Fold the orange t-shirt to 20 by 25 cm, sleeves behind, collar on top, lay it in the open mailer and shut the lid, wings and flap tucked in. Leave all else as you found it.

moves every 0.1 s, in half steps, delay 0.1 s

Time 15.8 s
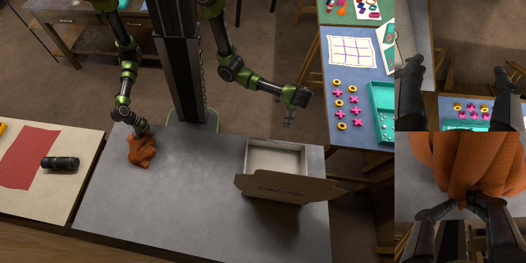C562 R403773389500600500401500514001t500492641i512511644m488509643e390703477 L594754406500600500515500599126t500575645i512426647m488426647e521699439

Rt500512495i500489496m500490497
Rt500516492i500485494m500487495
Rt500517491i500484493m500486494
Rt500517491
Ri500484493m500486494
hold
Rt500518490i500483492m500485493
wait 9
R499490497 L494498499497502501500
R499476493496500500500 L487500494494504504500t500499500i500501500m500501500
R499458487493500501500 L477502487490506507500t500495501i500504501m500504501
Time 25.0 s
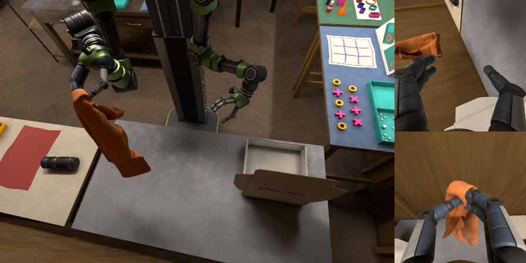C562 R413615339486525404401500515000t500495641i512509645m488507644e400685415 L506715383418530452538592492091t500554646i512446646m488446646e484701469

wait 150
Li500501500m500501500
R502494505500498500500 L499506493500498500500
R504490506498496499500 L498514479499494497500
R509482509497492501500 L496526461498490495500t500496500i500504500m500504500
R513474510496490500500 L495538443497484492500t500497500i500503500m500503500
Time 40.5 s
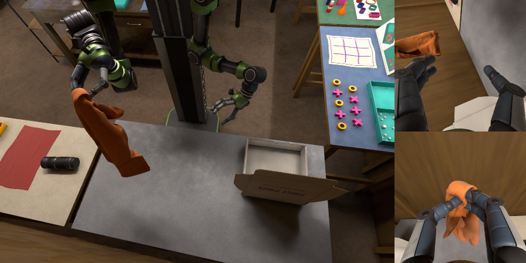C562 R413614339487525404401500514000t500495641i512509645m488507644e400684414 L506716381419530450539592493090t500554646i512447646m488447646e484701469

R516466514494486499500 L492548426496480489500t500495500i500504500m500504500
R518462515494486499500 L488556415494476489500t500499500i500502500m500502500
R519460515492484499500 L481558410491474487500t500497500i500503500m500503500
R521458516492484499500 L474558407487474485500t500499500i500501500m500501500
R520458518492484499500 L463556408482476485500t500496500i500504500m500504500
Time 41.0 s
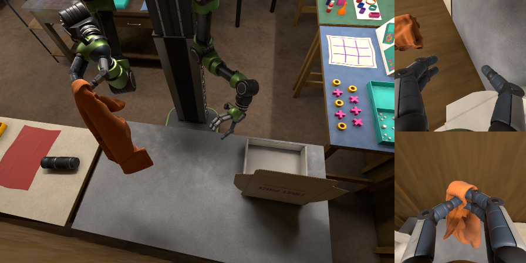C562 R417608341496521402400501504000t500495641i512509645m488507644e400681410 L504727364429534438546589496081t500549646i512452646m488452646e488701471

R520458518492484499500 L453552410478478486500t500500499i500501500m500501500
R520458518492482499500 L440544415471482487500t500496500i500504500m500504500
R521458516492482499500 L426536420466484487500t500498500i500502500m500502500
R521458516494482499500 L412526433463490490500t500496500i500504500m500504500
R521460516494484499500 L400516446459494494500t500498500i500502500m500502500
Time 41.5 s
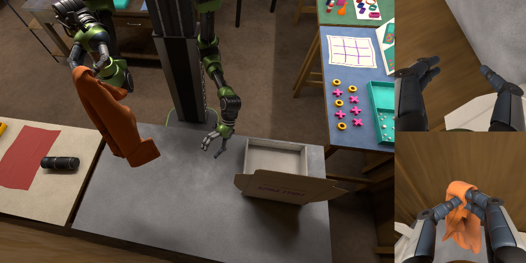C562 R422599344508516402400502492000t500495641i512509645m488507644e399677405 L493737345441528424555582487074t500546645i512455646m488455646e494701474

R521460516494484499500 L389504463459500499500t500496500i500503500m500503500
R521458516492484499500 L389494474457504503500t500499500i500501500m500501500
R521458516492482499500 L408478471457504507500i500501500m500501500
R521458516492482499500 L433464459456502511500t500499500
R521458516492484499500 L452452452457500513500t500499500i500501500m500501500
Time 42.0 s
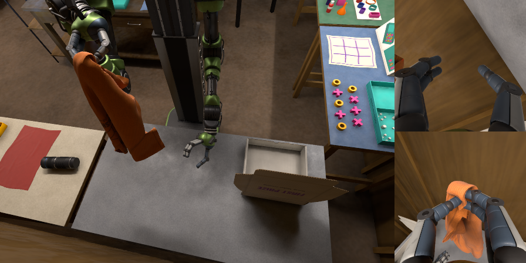C562 R427591347519511403402502481000t500495641i512509645m488507644e399671400 L472736337441504419555576464069t500543645i512457646m488457646e500701473

R519460515492484499500 L461448450458500514500
R518466515494486499500 L467452461464500512500t500496500i500503500m500503500
R514470513494488499500 L472460474471502511500t500499500i500501500m500501500
R512474512496490500500 L476464480475502511500i500501500m500501500
R510478511496492500500 L478468486478502510500t500499500
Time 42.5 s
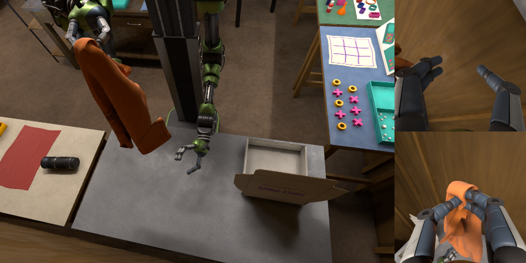C562 R431584349529507405404501471000t500495641i512509645m488507644e398666396 L465726328442478422548569445064t500540645i512459646m488459646e501703465

R508482510496494500500 L478472490481504509500t500500501i500501500m500501500
R506486507496494500500 L481478494486502507500t500500501
R504488506 L485482495489502506500t500501500
R504490506498496499500 L488482497489500504500t500500499i500501500m500501500
R504490506 L488482497489500504500
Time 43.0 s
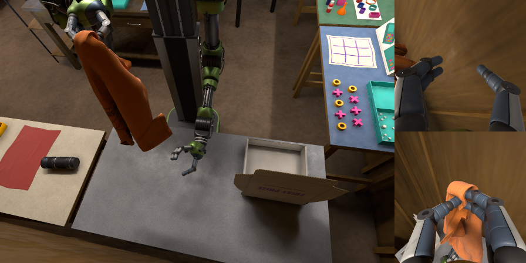C562 R433581350533505406406500467000t500495641i512509645m488507644e398664394 L461721326442466426543564437064t500541646i512460646m488460646e500703460

R504492506498496499500 L487482499489500504500
R504490506 L487482499489502504500
R504490506498496499500 L484478497486502507500t500498500i500501500m500501500
R506488507498496499500 L473464497477506512500t500495500i500504500m500504500
R506488507498496499500 L461452498470510517500t500499500i500501500m500501500
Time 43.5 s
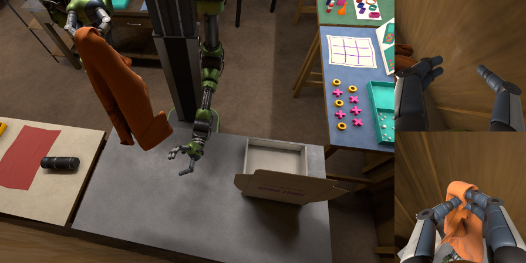C562 R434579350535504406406500465000t500495641i512509645m488507644e398663393 L459717325443458430540560431062t500540645i512461646m488461646e500703458

L453446503465512519500i500501500m500501500
L450444508464514521500t500501500i500501500m500501500
L450444514464516521500
L452444520464518521500t500499500
L453446527466518522500t500495500i500503500m500503500
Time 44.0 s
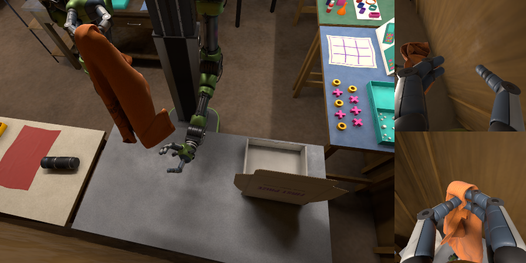C562 R435578351537503407407500463000t500495641i512509645m488507644e398662393 L450706326445435447526547415059t500539645i512463646m488463646e498703449

L455448532466520522500t500499500i500501500m500501500
L455452537466522522500t500494500i500505500m500505500
L458454540466524522500t500499500i500501500m500501500
L460458544469524521500i500501500m500501500
L463460547469524521500
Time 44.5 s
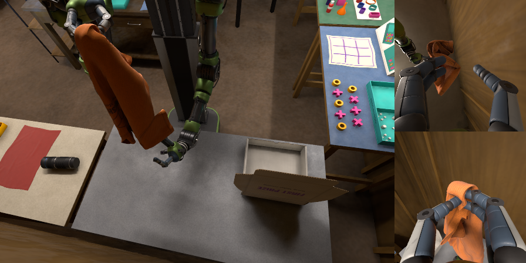C562 R435578351537503407407500463000t500495641i512509645m488507644e398662393 L441696333451417473506528404051t500534645i512466647m488466647e494702441

L464462550470526522500
L469464550470526522500i500501500m500501500
L471470549474526519500
L478476543477522516500
L484482535482518511500
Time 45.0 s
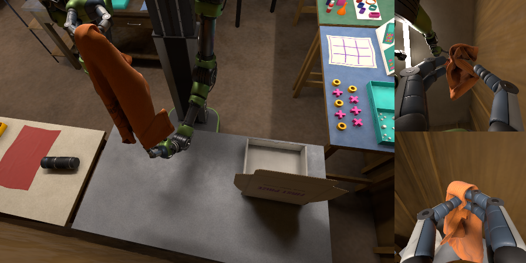C562 R434578351537503407407500463000t500495641i512509645m488507644e398662393 L434689343462408498486508401052t500535645i512466647m488466647e490701433

L488488525487512509500
hold
hold
hold
hold
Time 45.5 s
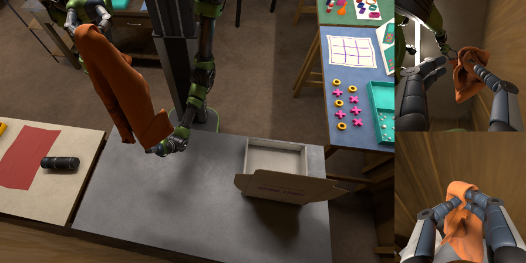C562 R434578351537503407407500463000t500495641i512509645m488507644e398662393 L433687347467406507480500402051t500535645i512466647m488466647e488700430

hold
hold
R501498503
R503498503
hold
hold
R500498504
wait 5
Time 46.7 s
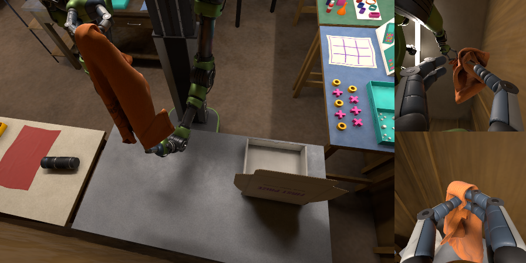C562 R435578351537503407407500463000t500495641i512509645m488507644e398662392 L433687347467406507480500402051t500535645i512466647m488466647e488699430

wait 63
L505494504t500498500i500502500m500502500
L509492504t500494499i500504499m500504499
L516486503t500498500i500502500m500502500
L522482501t500493499i500506499m500506499
L528478502t500499500i500501500m500501500
L532476501t500493499i500505499m500505499
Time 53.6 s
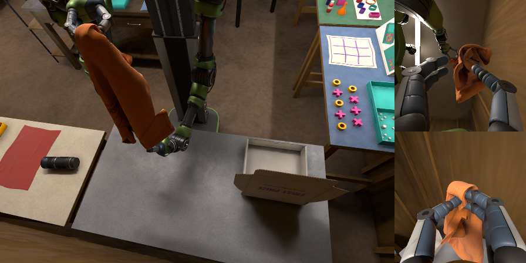C562 R435578351537503407407500463000t500495641i512509645m488507644e398662392 L435685347467406507480500402041t500529645i512471646m488471646e489700432

L532472501t500500501i500501500m500501500
L531468503t500495500i500505500m500505500
L523464504t500500501i500500501m500500501
L514460504t500495499i500504500m500504500
L503456503t500502501i500500501m500500501
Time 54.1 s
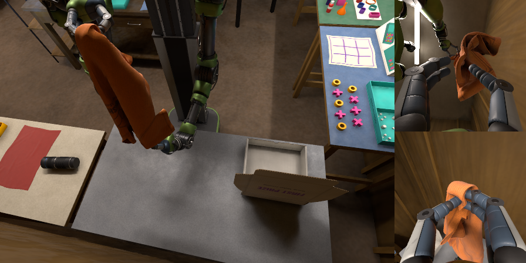C562 R435578351537503407407500463000t500495641i512509645m488507644e398662392 L441679347467406507480500402035t500525645i512474646m488474646e492701436

L498456505
L491454505
L489456506t500501500
L487458505
L489464506
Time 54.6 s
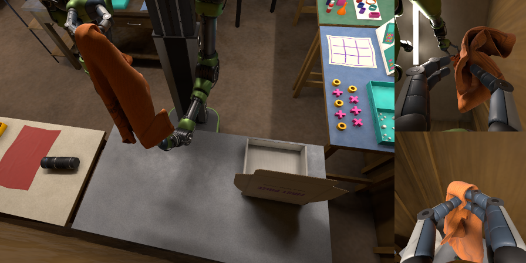C562 R435578351537503407407500463000t500495641i512509645m488507644e398662392 L440670347467406507480500402036t500527646i512474647m488474647e493702439

L491472505
L492478503
hold
L497492503
hold
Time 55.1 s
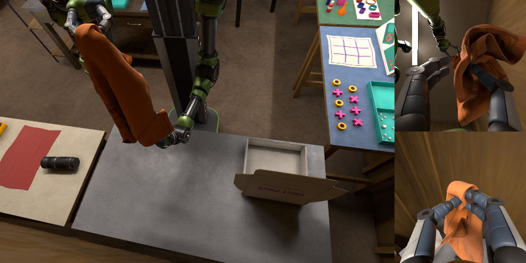C562 R435578351537503407407500463000t500495641i512509645m488507644e398662392 L438665348467406507480500402036t500527646i512474647m488474647e493702440

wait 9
Lt500498500i500502500m500502500
Lt500494499i500505499m500505499
Lt500498499i500502499m500502499
Lt500499500i500501500m500501500
hold
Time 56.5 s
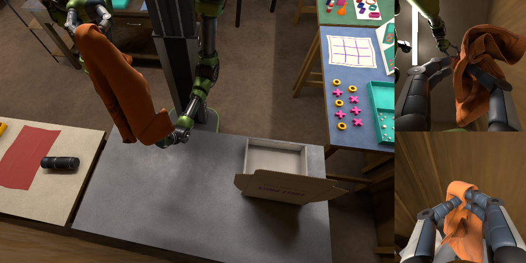C562 R435578351537503407407500463000t500495641i512509645m488507644e398662392 L438665348467406507480500402029t500523645i512477646m488477646e493702440

Lt500493498i500506499m500506499
Lt500499500i500501500m500501500
Lt500492498i500507498m500507498
Lt500501502i500500501m500500501
Lt500499500i500501500m500501500
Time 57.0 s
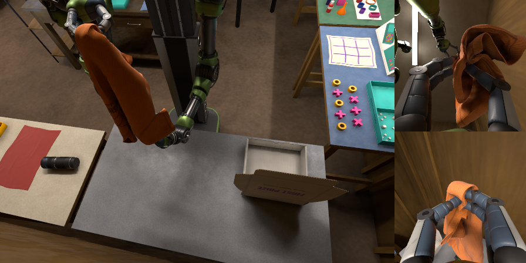C562 R435578351537503407407500463000t500495641i512509645m488507644e398662392 L438665348467406507480500402020t500518644i512481646m488481646e493702440

Lt500496499i500504499m500504499
hold
Lt500492497i500507498m500507498
Lt500489496i500509498m500509498
Lt500485494i500513496m500513496
Lt500485493i500514495m500514495
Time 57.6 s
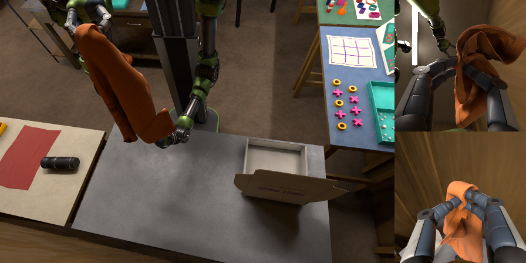C562 R435578351537503407407500463000t500495641i512509645m488507644e398662392 L438665348467406507480500402005t500510642i512488644m488488644e493702440

Lt500486493i500514495m500513495
Li500512495
Lt500485492i500513494m500513494
Lt500484492i500514494m500514494
hold
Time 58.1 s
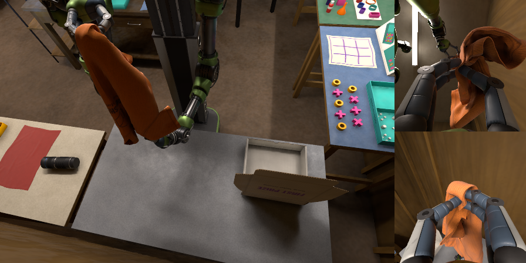C562 R435578351537503407407500463000t500495641i512509645m488507644e398662392 L438665348467406507480500402000t500505640i512494643m488494643e493702440

hold
Lt500483491i500515493m500515493
hold
hold
Lt500483490i500516492m500516492
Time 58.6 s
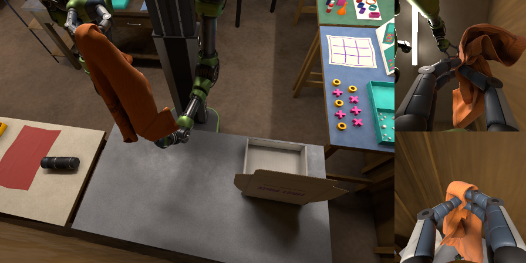C562 R435578351537503407407500463000t500495641i512509645m488507644e398662392 L438665348467406507480500402000t500504641i512494644m488494644e493702440

hold
hold
hold
hold
hold
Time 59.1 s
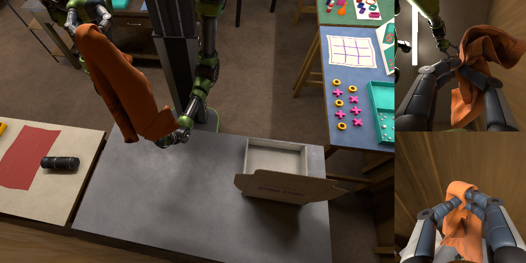C562 R435578351537503407407500463000t500495641i512509645m488507644e398662392 L438665348467406507480500402000t500504641i512494644m488494644e493702440

hold
hold
hold
hold
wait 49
R493502497 L496496498503500499500
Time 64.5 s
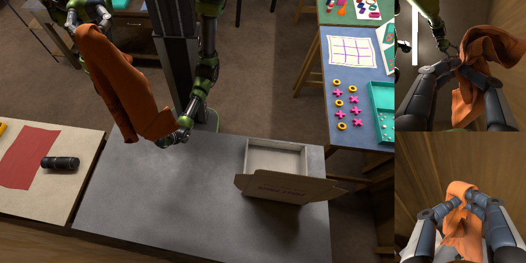C562 R435578351537503407407500463000t500495641i512509645m488507644e398662392 L438665348467406507480500402000t500504641i512494644m488494644e493702440

R486506487 L494494495506500496500
R474514475 L485488489511500494500
R464520464502500501500 L481484485517500492500
R453526453 L476482480522500490500
R448530446504500502500 L473482477527500488500
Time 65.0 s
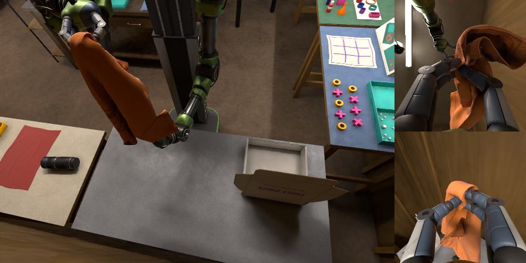C562 R431580346537504407407500463000t500495641i512509645m488507644e395664394 L436663345464407500480508402000t500504641i512494644m488494644e493702441

R445534442 L473482477529498489500
R443534441504500502500 L473482477530498487500
R444534439 L477484478530496487500
R442534439504500502500 L480484480529496489500
R442534439 L483486484529496489500
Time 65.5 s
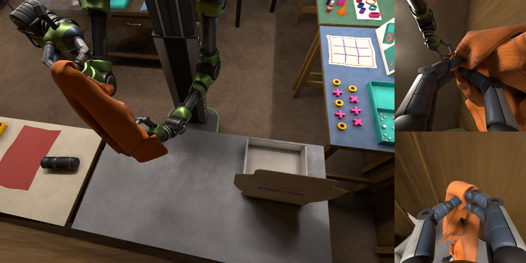C562 R419588333537507407407500463000t500495641i512509645m488507644e385667397 L430660339456412481482529406000t500504641i512494644m488494644e495703445

R444536439504500502500 L487488485529496489500
R448544446507500503500 L491490487529494489500
R453552454509500504500 L493490490529494489500
R463552466511500505500 L494494495526494490500
R470546473509502504500 L497496497522494495500
